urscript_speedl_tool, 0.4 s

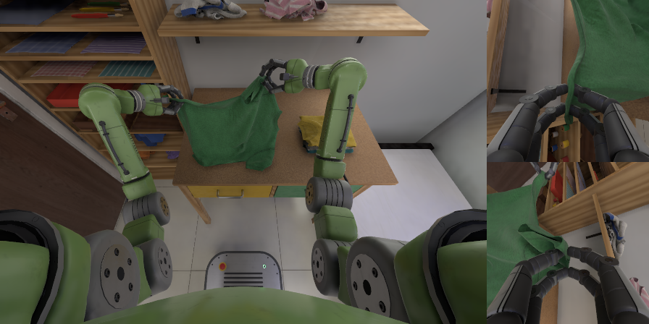R 76 346 567, -72 35 60, -1 -87 50, 0, tips 19 -9 145, 18 6 143, -18 5 143, -18 -5 143. L -245 421 543, 43 53 73, 0 81 -59, 0, tips 19 9 146, 18 -6 145, -18 -8 146, -18 7 145. Base. Head 0 57. Camera 1502, 0 84 54, 100 0 0

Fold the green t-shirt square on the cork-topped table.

speedl(in_tool([-0.003, -0.002, 0.003, 0.00, 0.00, 0.00]), a=5) # right
rq_move(255) # right
set_thumb([0.000, 0.000, 0.000]) # right
set_index([0.000, 0.000, 0.000]) # right
set_middle([0.000, 0.000, 0.000]) # right
set_ring([0.000, 0.000, 0.000]) # right
speedl(in_tool([-0.004, 0.000, 0.004, 0.02, -0.01, 0.00]), a=5) # left
rq_move(254) # left
set_thumb([0.000, 0.000, 0.000]) # left
set_index([0.000, 0.000, 0.000]) # left
set_middle([0.000, 0.000, 0.000]) # left
set_ring([0.000, 0.000, 0.000]) # left
set_base([0.000, 0.000, 0.000])
set_head([0.00, 0.00])
